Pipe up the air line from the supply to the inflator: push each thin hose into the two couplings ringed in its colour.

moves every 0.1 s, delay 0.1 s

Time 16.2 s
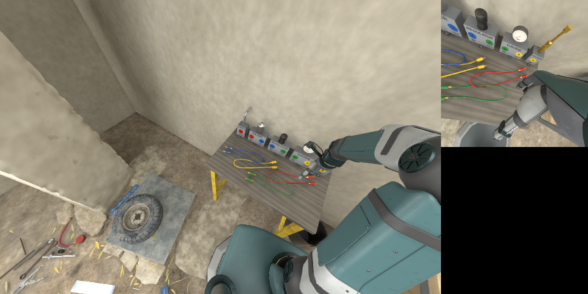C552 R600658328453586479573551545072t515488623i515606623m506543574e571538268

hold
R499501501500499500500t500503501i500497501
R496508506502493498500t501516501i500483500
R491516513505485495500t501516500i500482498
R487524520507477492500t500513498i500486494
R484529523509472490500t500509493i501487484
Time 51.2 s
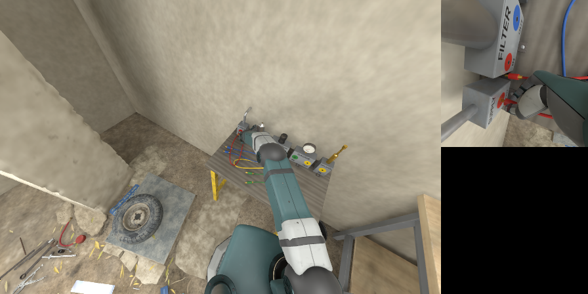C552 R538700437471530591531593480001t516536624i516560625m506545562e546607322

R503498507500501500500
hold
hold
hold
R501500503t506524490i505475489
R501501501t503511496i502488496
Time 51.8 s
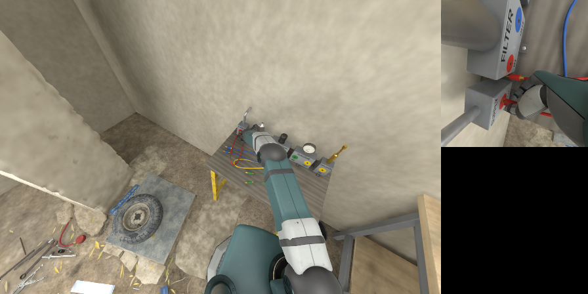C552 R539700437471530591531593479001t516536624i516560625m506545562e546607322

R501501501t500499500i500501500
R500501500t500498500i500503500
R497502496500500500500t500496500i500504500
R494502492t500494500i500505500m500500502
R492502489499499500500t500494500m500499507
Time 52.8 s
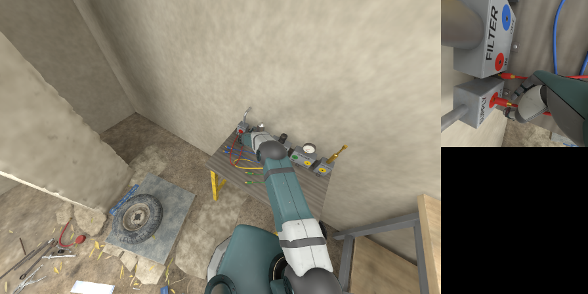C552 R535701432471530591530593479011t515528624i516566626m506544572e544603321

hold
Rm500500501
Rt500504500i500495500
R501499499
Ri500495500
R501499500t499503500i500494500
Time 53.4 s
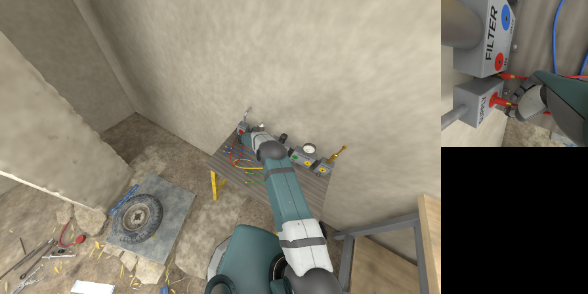C552 R536701432471530591530593479006t516532624i516561626m507544574e544603321

Rt499503500i500494500
Rt500503500i501494500
Rt500503500i501494499
Rt500504500i500499499
R499499501t501503499i501494498
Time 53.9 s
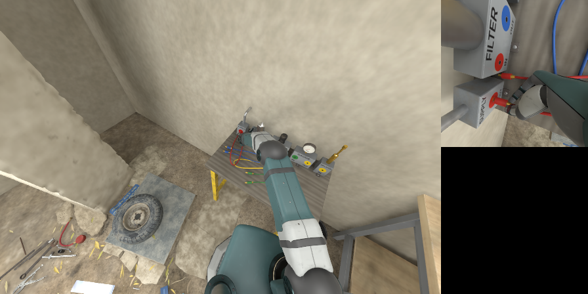C552 R536701432471530591530593479000t515535624i516555626m507544574e545603321

R498498503t502513495i503485494m500500498
R499498505t503521491i505475489m500500497
R502497507500500500500t503524490i505474488m500500497
R506496510500501500500m500500497
R508494512m500500497
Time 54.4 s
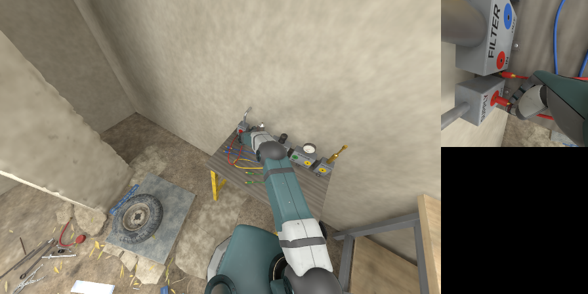C552 R536700434471531591530593478000t514536624i516554626m507544571e545604322

R508494513t504524490i505474487m500500497
R507495513i505473487m500500497
R507495513502501500500
Rm500500497
hold
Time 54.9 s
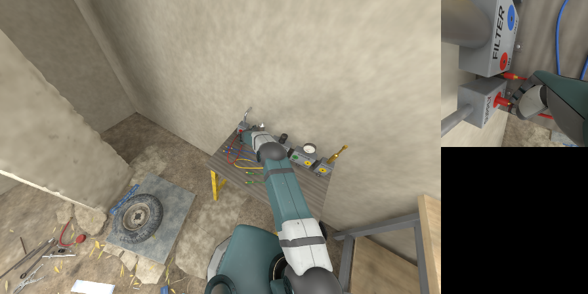C552 R537700435472532590530593477000t513538623i516556626m507544566e545605322

Rm500500497
hold
hold
R502496506m500501499
R499498502502500500500
R497500499502499500500
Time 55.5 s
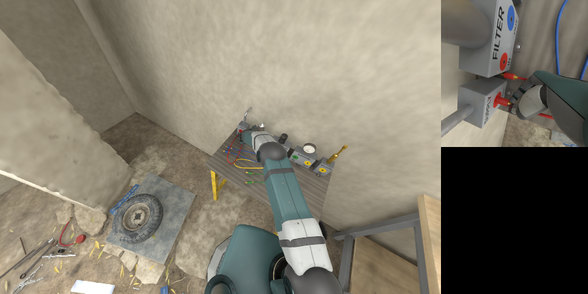C552 R537700434472531591530593477000t513538623i516555626m507545563e545605322

R496500497
R497500497
hold
hold
R497499498
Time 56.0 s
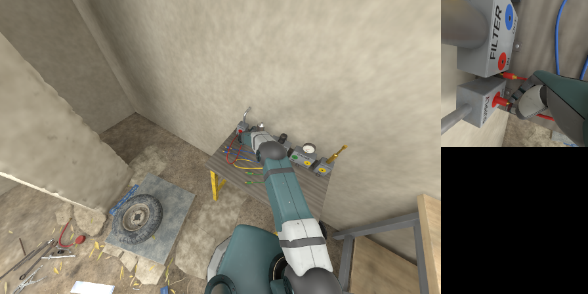C552 R535701433471530591530593479000t515537624i517554626m507545563e544604321

R498498495t502517494i503481492m500499502
R501496486t501503498i500497497m500500506
R504493478500498498500t500494500i499508499m500499509
R506493477502490492500t499492501i499511500
R508495485503481484500m500499505
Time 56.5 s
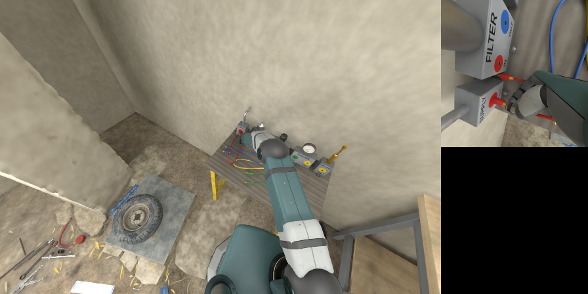C552 R536698428469530590533592480000t516536623i516556624m507544570e545596320

R509500493504476480500i499505501m499500502
R508499498504474478500t500499500m499500502
R506499499504474477500
R504499500504474477500m500500501
R504499501504474477500
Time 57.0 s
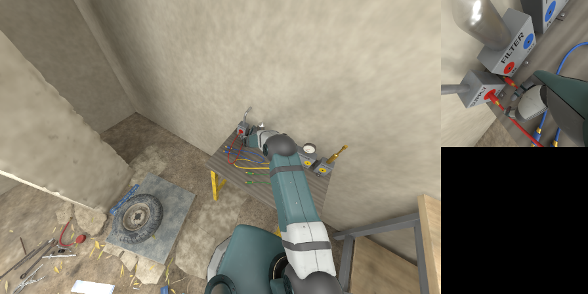C552 R539698424446541573568573509009t515530624i515564626m506544574e549594320

R503499501503474476500
R503499501503474476500
R502499501503474476500
R501499501503474476500
R500498501503475476500
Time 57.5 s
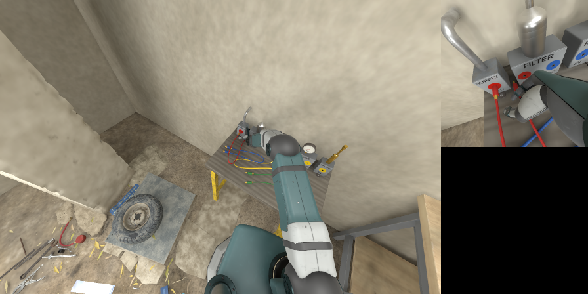C552 R540698424439564548579539548009t515530624i515564626m506544574e551594320

R499498502503475476500
R499499502503475476500
R498500501503475476500
R498499500503475476500
R498499500503475475500
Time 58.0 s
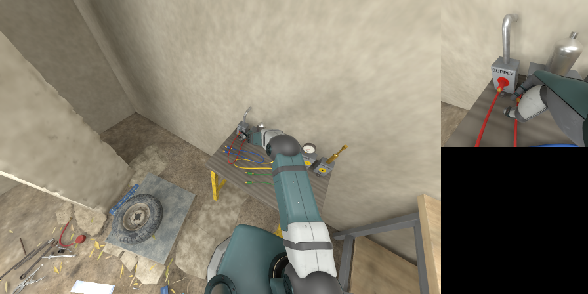C552 R540699424456586526557504582009t515530624i515564626m506544574e551594320

R498499500503475475500
R497500500503475475500
R496500500504475475500
R497501499504476475500
R497501499503476475500
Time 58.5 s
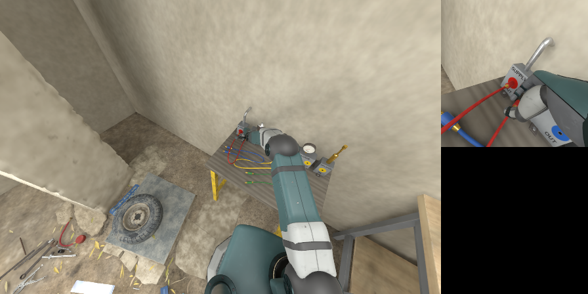C552 R541699423488598519512483598009t515530624i515564626m506544574e549594320

R497501499503476475500
R497501498504476475500
R498502497504476475500
R498502497504476474500
R498503497504477474500
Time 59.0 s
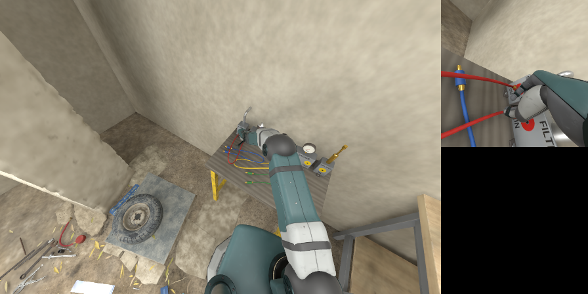C552 R541700423524593527461483590009t515530624i515564626m506544574e547594320

R498504497504478475500
R499503497504481478500
R500502498503485483500
R500501499502492490500
hold
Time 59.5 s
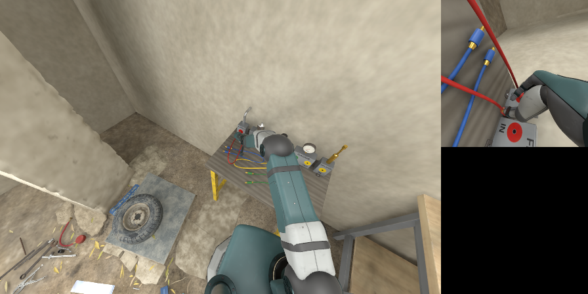C552 R541700422545577545430500571009t515530624i515564626m506544574e545594319

hold
R503508504
R507515507500501500500
R508518508500502500500
R507516507
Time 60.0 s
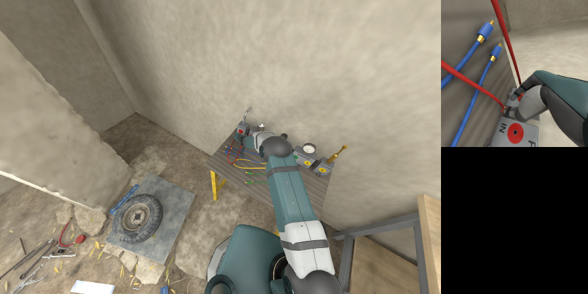C552 R543705424546577545429501571009t515530624i515564626m506544574e546600321

R505513505
R504511503
R502507502
hold
hold
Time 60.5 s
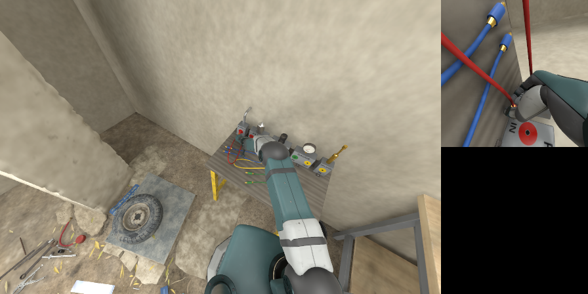C552 R545710426547576545430501572009t515530624i515564626m506544574e547605322

Rt500504500i501494500
hold
Rt500504500i501493500
Rt500504500i501493499
Rt500504500i501493499
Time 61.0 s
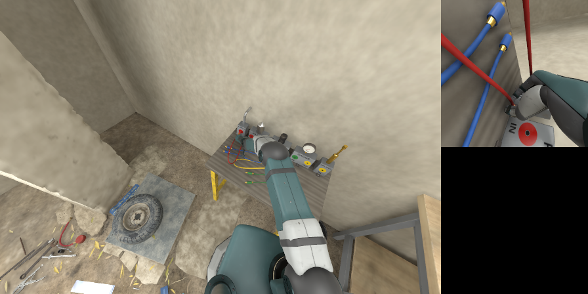C552 R545710426547576545430500572002t515534624i516559626m506544574e547605322

Rt500504500i501493499
Rt500504500i501494500
Rt500504500i501494499
R501501500t500504500i501494499
Rt500505500i501493498
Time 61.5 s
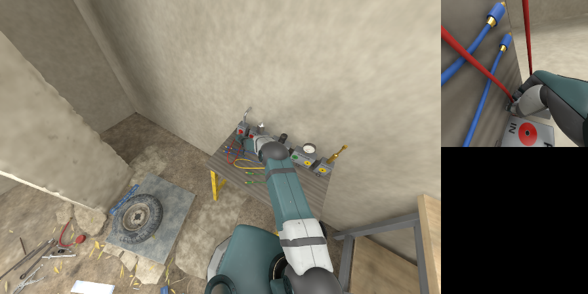C552 R545710426547576545430500572000t515538625i516554626m506544574e547605322

Rt500506500
Rt500505498i501494498
Rt501510496i502488496m500500498
Rt501515494i503483494m500500497
Ri503483494m500500497
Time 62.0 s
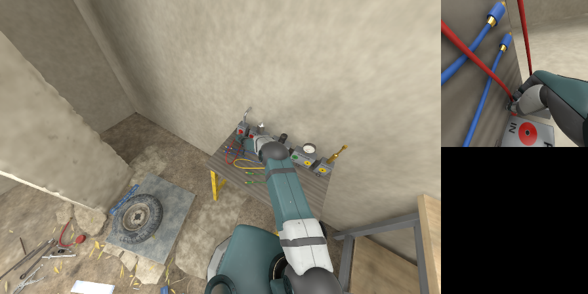C552 R545710426547576545430500572000t515540625i516552626m506544573e547605322

R499499498m500500497
R495495492m500500497
R494491485500499500500m500500497
R500493478500500500500t500511496i501490496m500500497
R509499476500501500500t500508497i501492497m500500497
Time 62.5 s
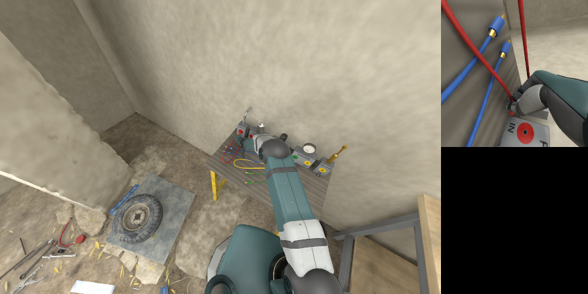C552 R544707420546576545430500571000t516539625i517552626m506544568e546598321

R516505480500502500500m500500497
R517508486500503500500t500510497
R510506493m500501499
hold
hold
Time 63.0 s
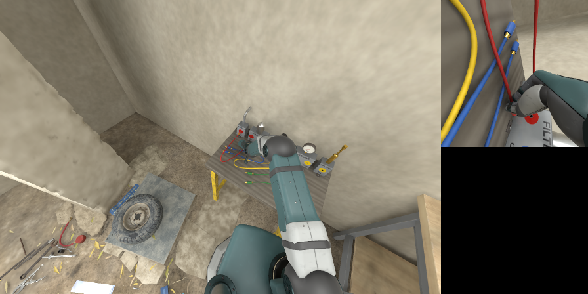C552 R549710414547576544432500573000t516538625i517551625m506545565e548596320

R501500500
Rt500509498i501494498
Rt500502499i500501500m500499503
Rt499493499i498512500m500500506
Rt499488499i497519501m500500506
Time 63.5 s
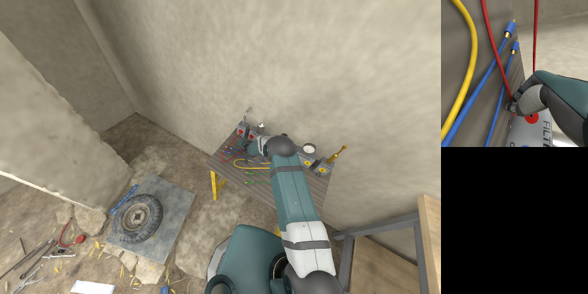C552 R550710414547576544432500573000t515536625i517553626m506544568e549596320

Rt500489500i498517499m500500506
Rt500493500i499510499m500499504
Ri500502499m500500502
Rm500500501
hold
hold
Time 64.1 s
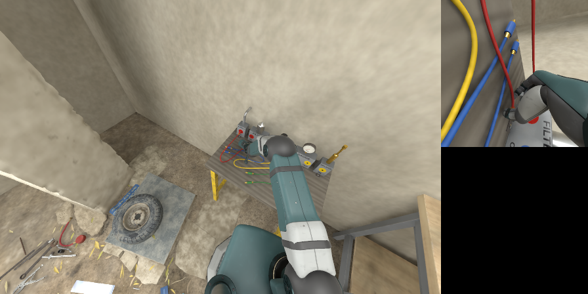C552 R549710414547576544432500573015t515526624i515568625m506544574e548596320

R499495499
R496484496500499500500
R494473494
R493469493500499500500
R494474494
R497486497
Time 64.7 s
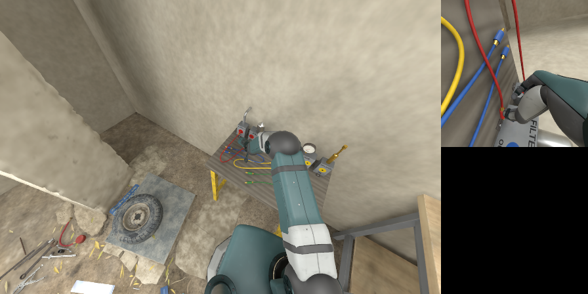C552 R547699412547576545431500572015t515526624i515568625m506544574e547584317

R499496500499500500500
hold
hold
R511506511497505503500
R520510521494509506500
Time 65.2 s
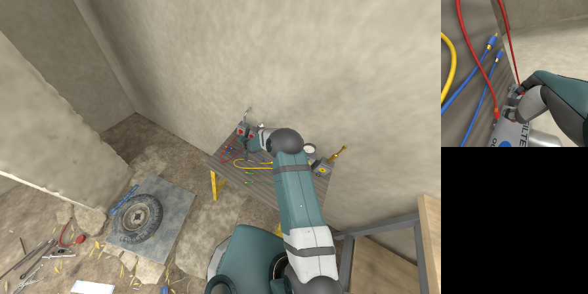C552 R547697412546577544431500573015t515526624i515568625m506544574e548585317

R516508517495508505500
R506503506
hold
R500500500501500500500
hold
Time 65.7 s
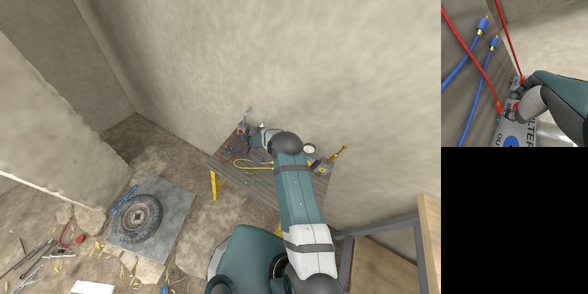C552 R552700417545582535438501578015t515526624i515568625m506544574e550589319

hold
R502504501
R504510503
R506516505500501500500
R507518505
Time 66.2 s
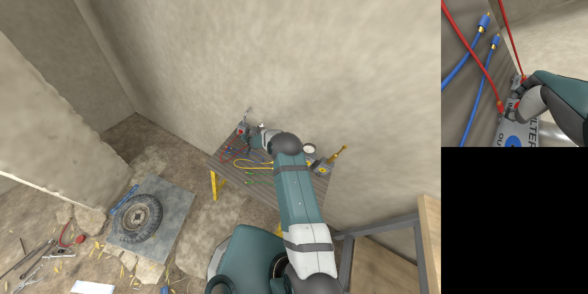C552 R553703418545582535438500578015t515526624i515568625m506544574e551593320

R506517504500501500500
R504515503
R503511502
R502508502
Rt500501500
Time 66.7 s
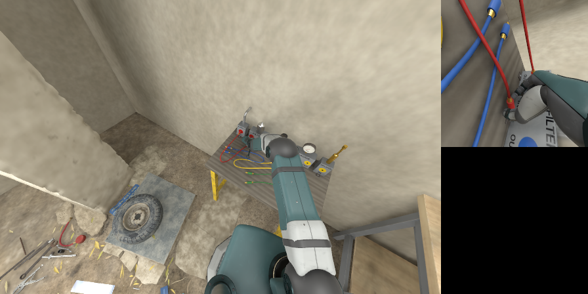C552 R556710420546582535439500579015t514526624i515568625m506544574e552600321

R501505500t501506499i501495499m500500499
Rt502511498i502490498m500500497
Rt502513497i502489497
Ri502490498m500500497
Rt501503499i501495499m500500497
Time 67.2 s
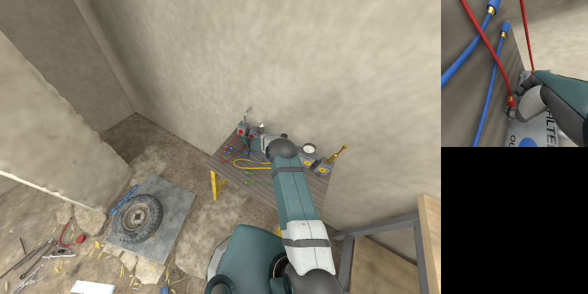C552 R556710420546581536439500579003t515535622i516563624m506544572e552600321

Rt501498501i501498501m500500497
Rt501504499i501493498m500500497
Rt501512496i502487496m500500497
Ri502486495m500500497
Rt502513496i503485496m500500497
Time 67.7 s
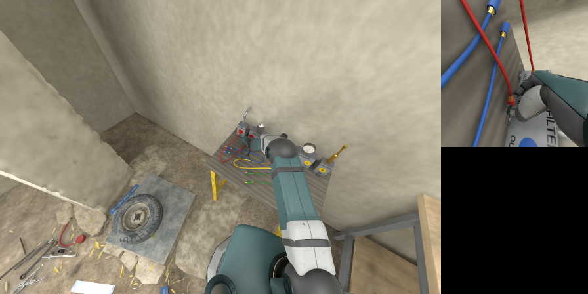C552 R556710420546581536439500579002t515536622i516562624m506544567e552600321

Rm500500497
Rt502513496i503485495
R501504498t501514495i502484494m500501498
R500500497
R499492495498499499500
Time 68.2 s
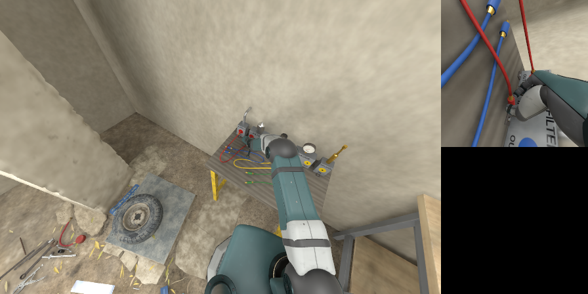C552 R556710420546581536439500579002t515536623i516561624m507545563e552600321

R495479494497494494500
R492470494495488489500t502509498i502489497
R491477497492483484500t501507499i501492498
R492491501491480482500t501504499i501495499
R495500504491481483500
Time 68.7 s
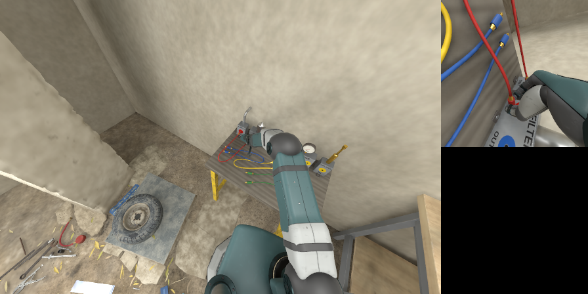C552 R553700418553576538427518565003t515535624i516561625m507545563e549591319

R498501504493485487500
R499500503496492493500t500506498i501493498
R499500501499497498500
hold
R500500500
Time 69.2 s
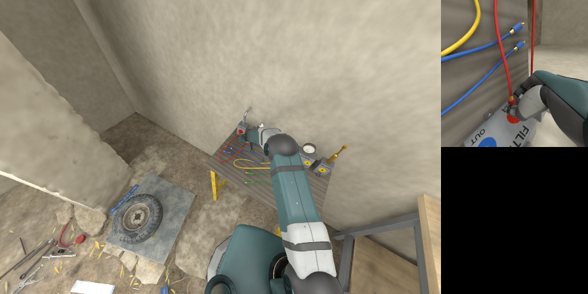C552 R552701419557571542420535549003t516535623i516561625m507545563e548593319

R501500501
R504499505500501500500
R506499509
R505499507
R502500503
